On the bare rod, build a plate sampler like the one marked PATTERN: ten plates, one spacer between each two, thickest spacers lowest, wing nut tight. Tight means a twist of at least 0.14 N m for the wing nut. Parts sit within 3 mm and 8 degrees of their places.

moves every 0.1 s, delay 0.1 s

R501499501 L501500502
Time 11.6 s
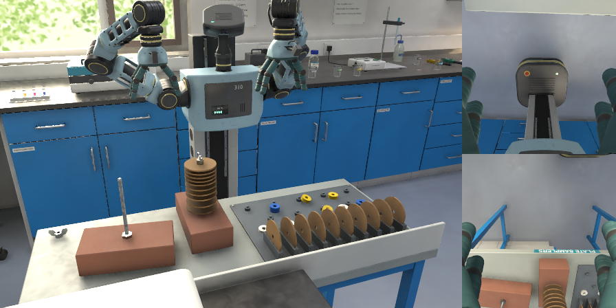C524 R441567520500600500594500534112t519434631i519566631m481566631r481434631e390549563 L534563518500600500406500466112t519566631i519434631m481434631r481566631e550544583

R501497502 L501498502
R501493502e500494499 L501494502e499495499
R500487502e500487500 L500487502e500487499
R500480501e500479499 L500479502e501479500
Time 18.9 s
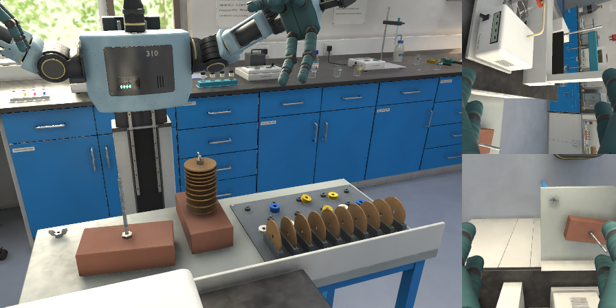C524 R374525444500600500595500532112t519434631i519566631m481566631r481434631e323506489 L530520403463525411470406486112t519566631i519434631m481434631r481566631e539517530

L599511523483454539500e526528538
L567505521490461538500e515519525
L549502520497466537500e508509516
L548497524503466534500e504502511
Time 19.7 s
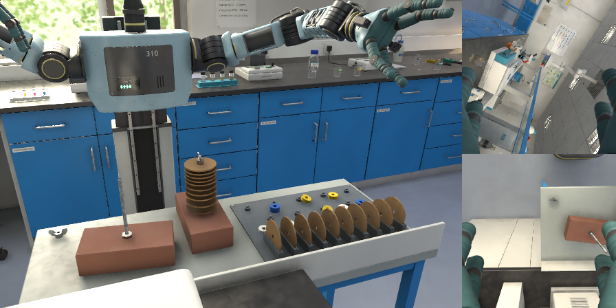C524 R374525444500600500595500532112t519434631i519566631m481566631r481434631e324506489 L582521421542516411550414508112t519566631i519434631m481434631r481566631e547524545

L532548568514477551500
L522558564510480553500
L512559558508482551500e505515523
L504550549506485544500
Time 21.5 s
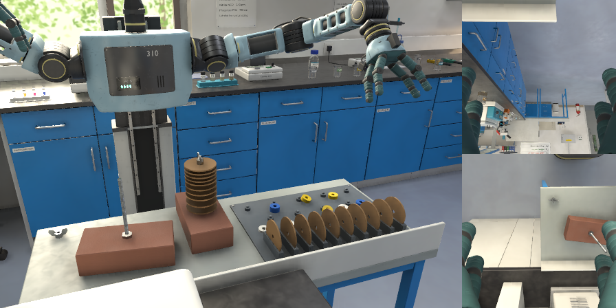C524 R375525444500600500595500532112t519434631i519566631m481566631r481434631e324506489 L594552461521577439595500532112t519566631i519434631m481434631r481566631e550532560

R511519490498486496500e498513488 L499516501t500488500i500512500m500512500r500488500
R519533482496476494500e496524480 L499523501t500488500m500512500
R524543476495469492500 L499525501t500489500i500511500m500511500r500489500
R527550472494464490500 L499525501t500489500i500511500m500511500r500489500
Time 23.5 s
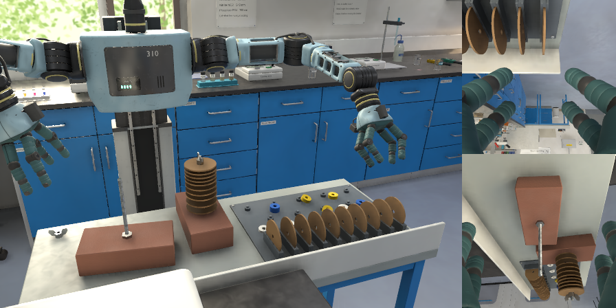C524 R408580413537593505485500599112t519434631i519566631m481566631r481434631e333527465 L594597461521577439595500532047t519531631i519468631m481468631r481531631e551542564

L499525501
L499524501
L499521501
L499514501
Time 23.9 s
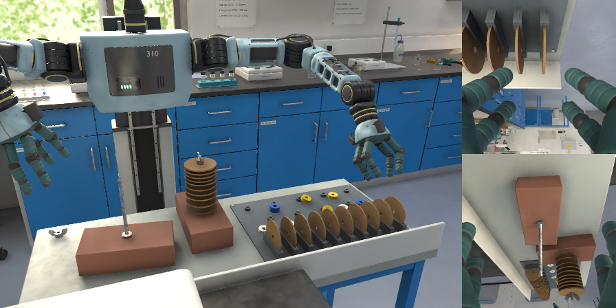C524 R408580413537593505485500599112t519434631i519566631m481566631r481434631e333527465 L594605461521577439595500532047t519531631i519468631m481468631r481531631e551543562

hold
hold
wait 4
R498499501
hold
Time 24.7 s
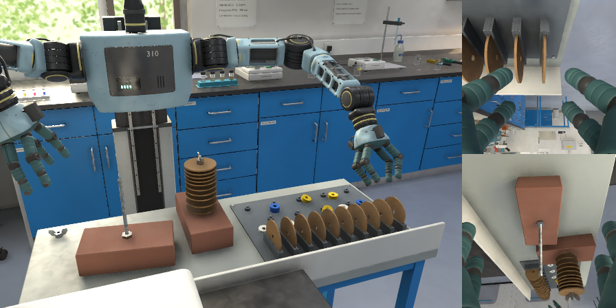C524 R408580413537593505485500599112t519434631i519566631m481566631r481434631e333527465 L594608461521577439595500532047t519531631i519468631m481468631r481531631e551544561

hold
hold
L501505499t500495500i500505501m500505501r500496501
L503510497
L505514495t500495499r500496500
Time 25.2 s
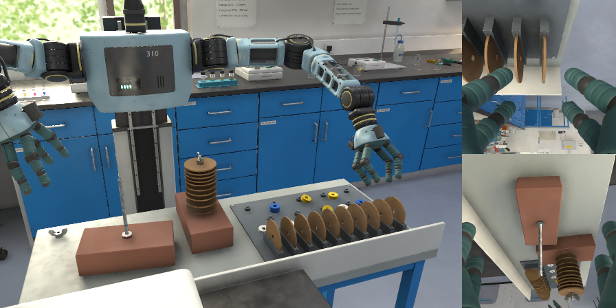C524 R408579413537593505485500599112t519434631i519566631m481566631r481434631e333527465 L594608461521577439595500532045t519530631i519469631m481469631r481531631e551544561

L505514495t500495500i500505500m500505500r500495500
L504512497t500495500i500506500m500506500r500495500
L503509498t500496500i500506500m500506500r500495500
L502507497t500495500i500506500m500506500r500495500
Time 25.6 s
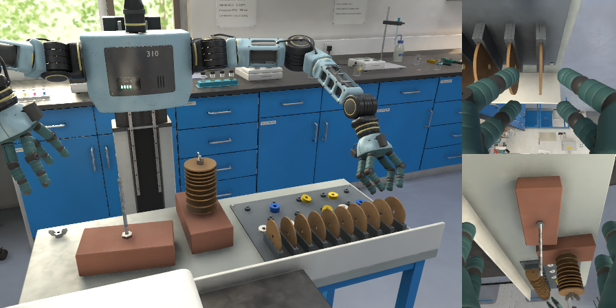C524 R408579413537593505485500599112t519434631i519566631m481566631r481434631e333527465 L596613459520577439595500532032t519524631i519475631m481475631r481525631e551544557

L501508494t500495500i500506500m500506500r500495500
L501510492t500495500i500506500m500506500r500495500
L502511491t500495500i500506500m500506500r500495500
L502510492t500495500i500506500m500506500r500495500
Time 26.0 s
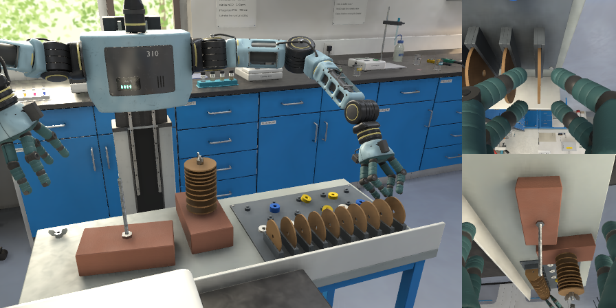C524 R408579413537593505485500599112t519434631i519566631m481566631r481434631e333527465 L597617456520577439595500532018t519517631i519483631m481483631r481519631e551546551

L501508494t500495500i500506500m500506500r500495500
L501505496t500495500i500506500m500506500r500495500
L500503498t500495500i500506500m500506500r500495500
Lt500495500i500506500m500506500r500495500
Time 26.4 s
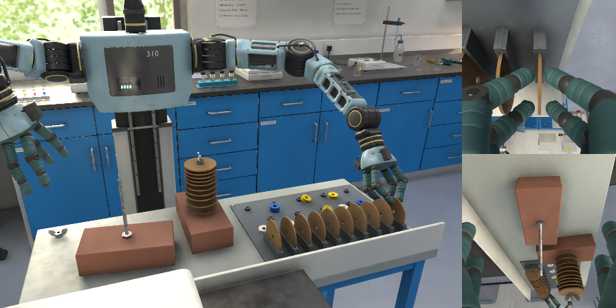C524 R408579413537593505485500599112t519434631i519566631m481566631r481434631e333527465 L598620454520577439595500532005t519511631i519490631m481490631r481513631e551547548

Lt500495500i500505500m500505500r500495500
Lt500500499i500501500r500495500
Lt500498499i500503499m500503499r500499500
Lt500492496i500512494m500512494r500491495
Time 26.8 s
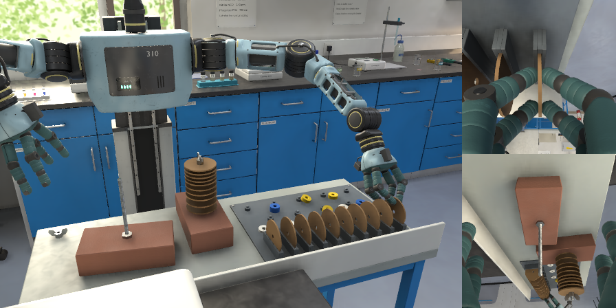C524 R408579413537593505485500599112t519434631i519566631m481566631r481434631e333527465 L598620454521577439595500532001t519509631i519492632m481493632r481510632e551547548

Lt500486494i500521489m500520489r500482490
Lt500483492i500525485m500524485r500477487
L499496501
L499485501
L498472500m500523486
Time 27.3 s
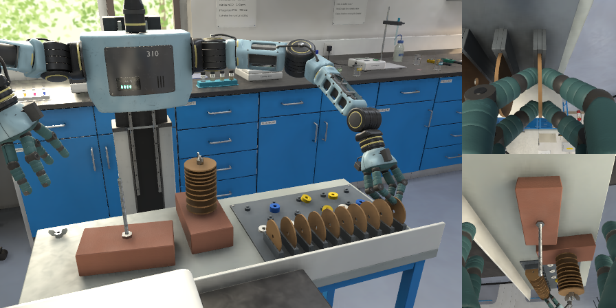C524 R408579413537593505485500599112t519434631i519566631m481566631r481434631e333527465 L598620454521577439595500532000t519507631i519494631m481495631r481508630e551547548

L494454499
L486443498499500502500
L468444496497499505500
L450452493494497509500
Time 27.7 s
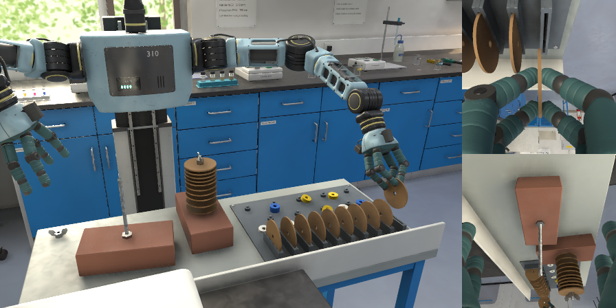C524 R408579413537593505485500599112t519434631i519566631m481566631r481434631e333527465 L595605453520576439595501532000t519507631i519494631m481495631r481508630e551543553

L435461491492496512500
L429467490491496514500
L426470489490496516500
L425471489490496516500
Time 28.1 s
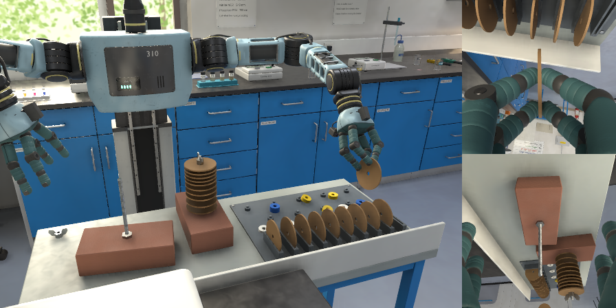C524 R408579413537593505485500599112t519434631i519566631m481566631r481434631e333527465 L574591449513573433592517536000t519507631i519494631m481495631r481508630e551542561

L425472489490496517500
L424473490490497517500
L424475490489496517500e499493495
L424475490489496517500
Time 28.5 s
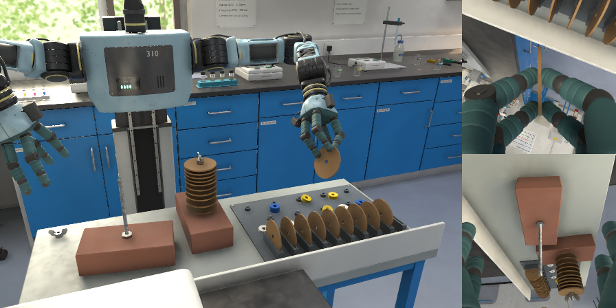C524 R408579413537593505485500599112t519434631i519566631m481566631r481434631e333527465 L545580444503564423583541538000t519507631i519494631m481495631r481508631e551541563

L423476490488496518500
L423479490488496519500
L422481490487495520500
L422483490487495521500
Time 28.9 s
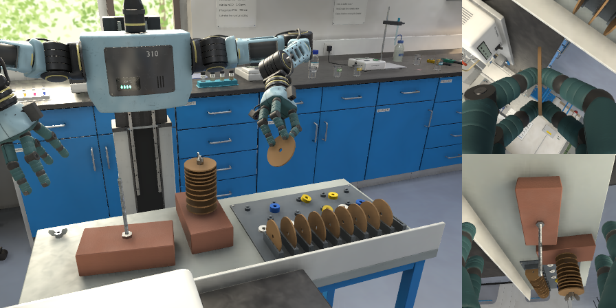C524 R407579413537593505485500599112t519434631i519566631m481566631r481434631e333527465 L518572439496552415569563535000t519507631i519494631m481495631r481508631e551539557

L422486490486494522500
L421490490485494523500
L421495490485494524500e486512441
L421499489484494524500e478520433
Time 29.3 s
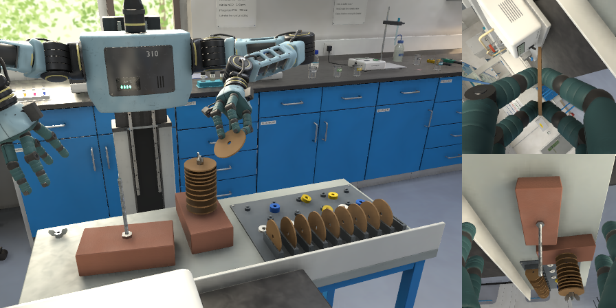C524 R407579413537593505485500599112t519434631i519566631m481566631r481434631e333527465 L494569435493538408551581529000t519507631i519494631m481495631r481508631e550539545

Re501500499 L421503489484493524500e470529429
L421507490483493525500e458539428
R500499502 L421511490483493525500e447547432
L424517491484493524500e438551441
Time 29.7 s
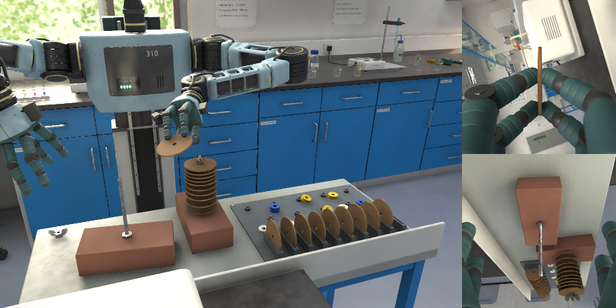C524 R407579413537593505485500599112t519434631i519566631m481566631r481434631e333527465 L467569430493517402523596515000t519507631i519494631m481495631r481508631e541547521

L434525492487494519500e439549456
L447532494491496513500e446542471
L467534496495498507500e464531486
L484531499e480520495
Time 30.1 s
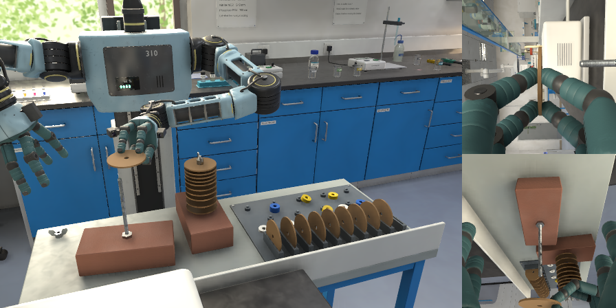C524 R407580413537593505485500599112t519434631i519566631m481566631r481434631e333527465 L443579426497500400501600500000t519507631i519494631m481495631r481508630e517566502

L496520500
L500510501
L501503501
hold
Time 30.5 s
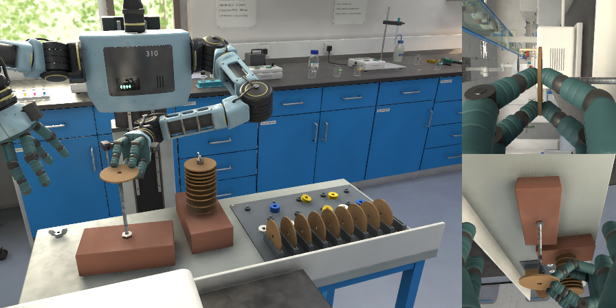C524 R407579413537593505485500599112t519434631i519566631m481566631r481434631e333527465 L442584426498500400500600500000t519507631i519494631m481495631r481508630e515569502

hold
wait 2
L502499501
L503500501
L503500501
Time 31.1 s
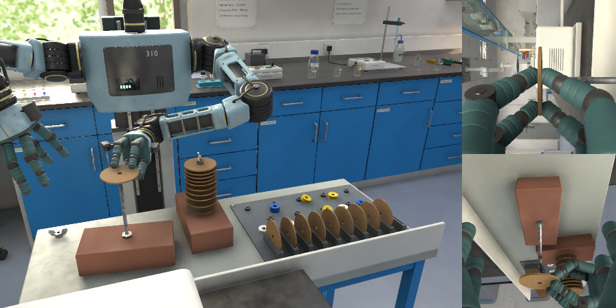C524 R407579413537593505485500599112t519434631i519566631m481566631r481434631e333527465 L442584426498500400500600500000t519507631i519494631m481495631r481508630e516569502

hold
hold
hold
L498499502
L497499503
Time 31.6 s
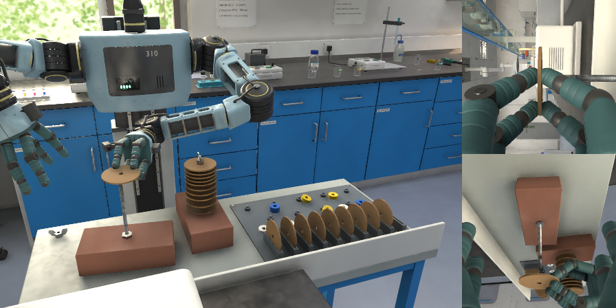C524 R407579413537593505485500599112t519434631i519566631m481566631r481434631e333527465 L443585426498500400500600500000t519507631i519494631m481495631r481508630e516569502

L497499503
hold
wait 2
L501501501
L501502501
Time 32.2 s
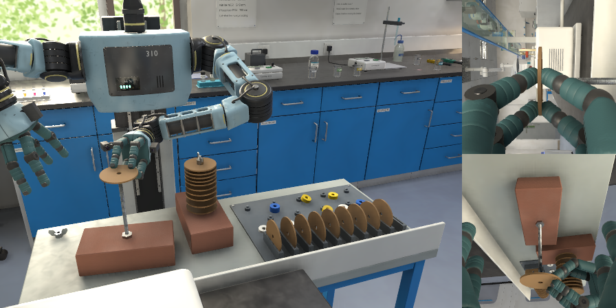C524 R407579413537593505485500599112t519434631i519566631m481566631r481434631e333527465 L442585426498500400500600500000t519507631i519494631m481495631r481508630e515569502

L501504501
L500505501
L500506501
L500507501
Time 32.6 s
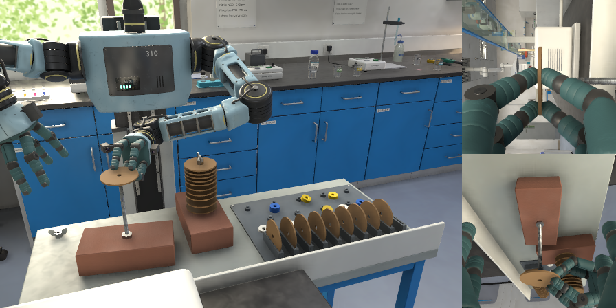C524 R407579413537593505485500599112t519434631i519566631m481566631r481434631e333527465 L442586426498500400500600500000t519507631i519494631m481495631r481508630e515570502

L501506502
L501506502
hold
hold
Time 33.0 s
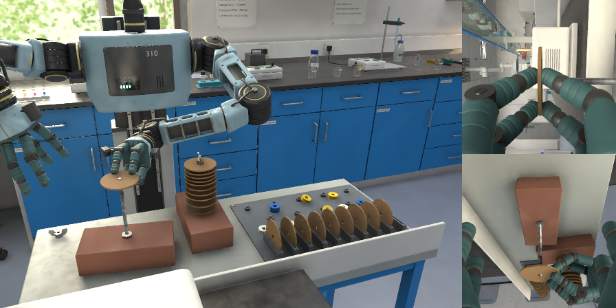C524 R407579413537593505485500599112t519434631i519566631m481566631r481434631e333527465 L442589426498500400500600500000t519507631i519494631m481495631r481508630e514572502

L500500501
hold
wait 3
L501510501
L501522501e496507501
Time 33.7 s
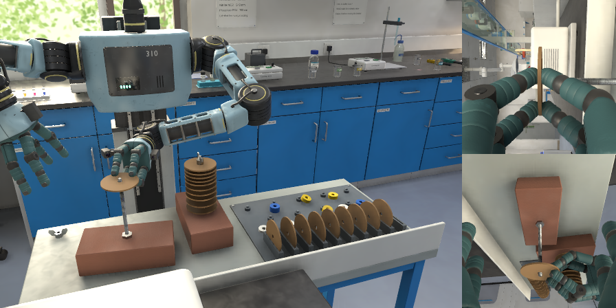C524 R407579413537593505485500599112t519434631i519566631m481566631r481434631e333527465 L442590426498500400500600500000t519507631i519494631m481495631r481508630e514572503

L501532502502500500500e494510502
L501536501504500500500e494510502
L501536501511500500500
L501535501516500499500
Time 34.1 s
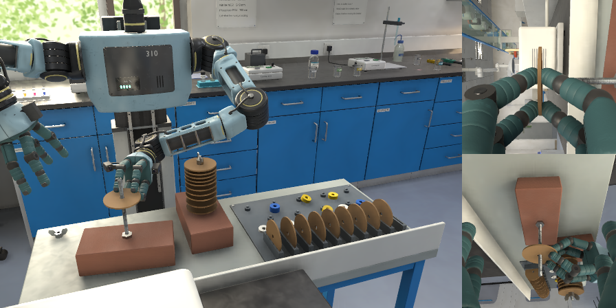C524 R407579413537593505485500599112t519434631i519566631m481566631r481434631e333527465 L442602426498505400500600505000t519507631i519494631m481495631r481508630e512576503

L500531500519500499500
L500527500518500499500t500486493i500525485m500522487r500478487
L500517500513500500500
hold
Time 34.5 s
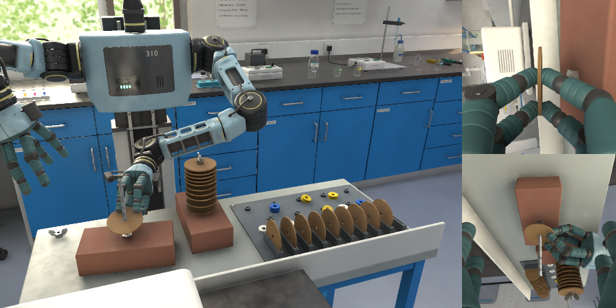C524 R407579413537593505485500599112t519434631i519566631m481566631r481434631e333527465 L441612426498525403501597525000t519507631i519494631m481495631r481508630e512577504

L501502501
hold
hold
L501497505t500489495i500519489m500517491r500483491e502496499
L501494511t500496498i500507497m500506497r500494497
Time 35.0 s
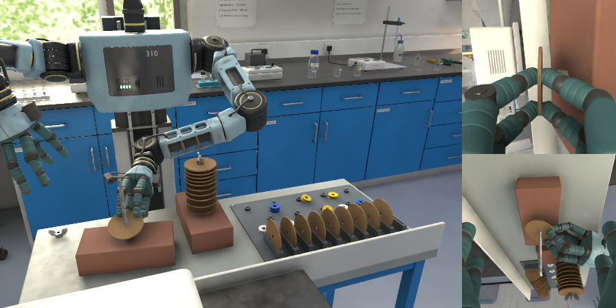C524 R407579413537593505485500599112t519434631i519566631m481566631r481434631e333527465 L442613426498528404501596528000t519507631i519494631m481495631r481508630e512577504

L501488520t500501500i500499500m500499500r500501500
L502477530500501500500t500503500i500497500m500497500r500503500
L505458533500502498500t500505500i500495500m500495500r500505500e519483502
R501499502 L510442528500504495500t500516500i500482500m500482500r500516500e526472502
